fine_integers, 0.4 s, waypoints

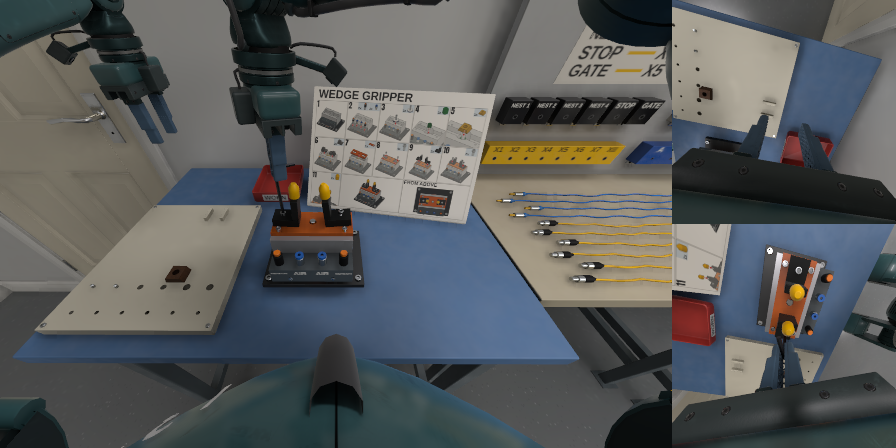R 428 91 1066, -2 6 -100, -90 -43 -1, 4. L 581 359 1068, 0 0 -100, 100 1 0, 43. Base. Head 0 43. Camera 112 0 1245, 73 0 -68, 0 -100 0
42758,9088,106603,-26207,16536,796,418,58111,35934,106840,-22146,-22265,-86,4337,0,0,0,11,7506

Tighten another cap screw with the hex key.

42378,9025,106896,-18547,24729,607,0,58141,35969,106824,-22167,-22269,-95,4337,-13,5,0,17,7501
